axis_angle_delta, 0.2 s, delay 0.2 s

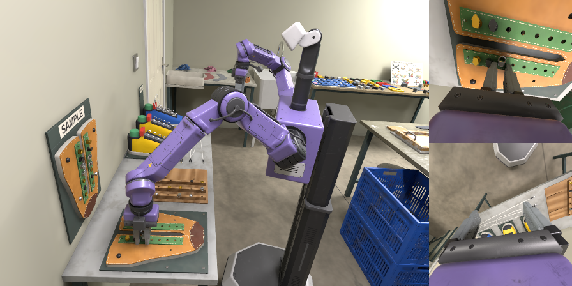R 326 -223 318, 0 0 -100, 0 100 0, 94. L 464 541 33, 0 0 -100, -96 -28 -1, 19. Base. Camera 140 1113 707, 19 -87 -45, -97 -25 8

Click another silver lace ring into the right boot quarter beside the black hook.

right position: 0.0 0.0 0.0
left position: 0.0 -0.1 1.2; rotation: 0.07 -0.09 -0.99 0.5; gripper: 1.3
base: 0.0 0.0 0.0
